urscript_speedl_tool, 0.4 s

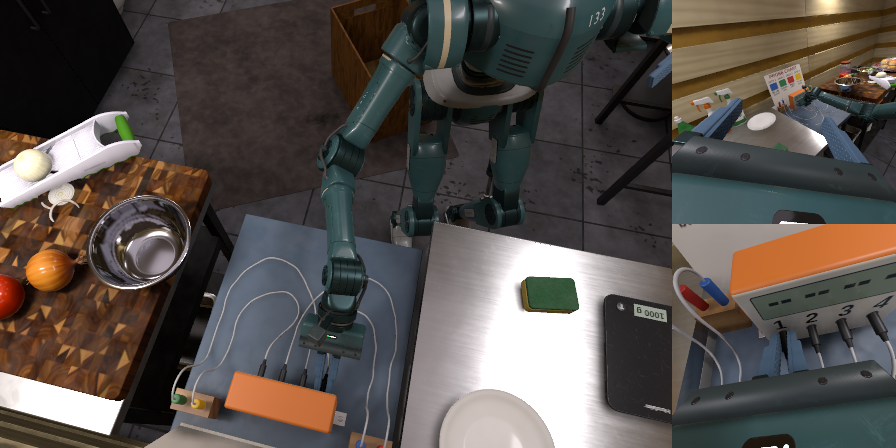R -28 868 88, -17 61 -77, -98 0 22, 11. L 530 517 464, -77 7 -63, -56 39 73, 110. Base. Camera 920, -1 90 43, 100 1 0

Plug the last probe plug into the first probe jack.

speedl(in_tool([0.000, 0.000, 0.000, 0.00, 0.00, 0.00]), a=5) # right
rq_move(195) # right
speedl(in_tool([0.000, 0.000, 0.000, 0.00, 0.00, 0.00]), a=5) # left
rq_move(0) # left
set_base([-0.001, 0.000, -0.001])
